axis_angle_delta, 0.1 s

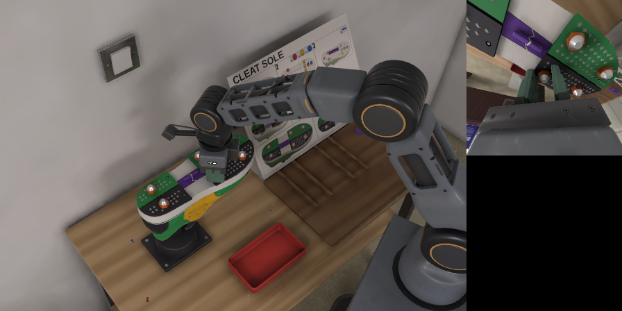R 545 57 227, 1 0 -100, 43 -90 1, 27. Camera 141 633 1118, 34 -54 -77, -85 -52 -1

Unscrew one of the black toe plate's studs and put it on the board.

position: 0.0 0.0 0.0; rotation: 0.04 -0.18 0.98 0.1; gripper: 0.0
